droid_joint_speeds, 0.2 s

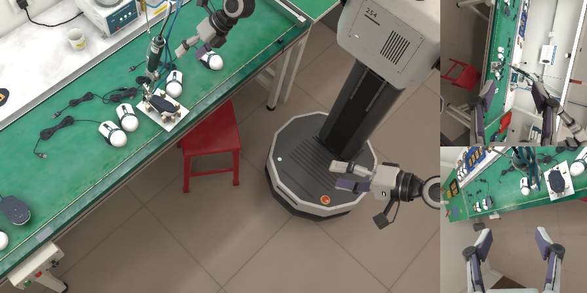R joints 156 12 122 77 25 12, 575 -367 484, 56 -32 -77, -77 15 -62, 71. L joints 150 20 99 59 -54 -31, 613 189 589, 33 -82 -46, 13 -44 89, 62. Torso joints 835. Camera 1113 252 1532, -33 -29 -90, -71 70 4

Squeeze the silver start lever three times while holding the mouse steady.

[-0.34, -0.15, -0.09, 0.18, 0.70, -0.80, 0.26, -0.19, -0.44, -0.09, 0.60, -0.02, -1.47, 0.36, 0.000]
